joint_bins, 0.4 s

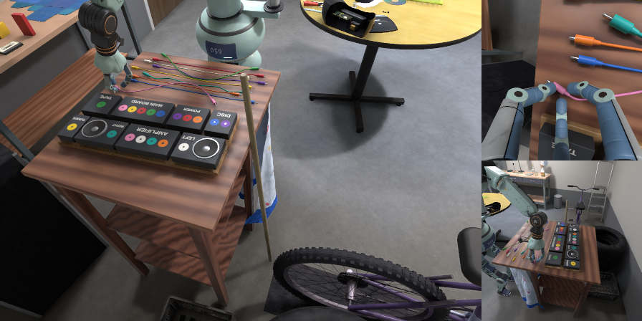R joints 15 38 81 -16 56 -72, 515 -216 895, -11 -26 -96, 38 88 -28, 21, tips 0 -19 147, 16 9 147, -16 9 147. Torso joints 245. Base. Camera 1195 456 1478, -60 -21 -77, -27 96 -5

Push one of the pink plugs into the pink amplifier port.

128 129 128 128 127 129 37 128 128 128 128 128 128 128 128 128 128 128 128 128
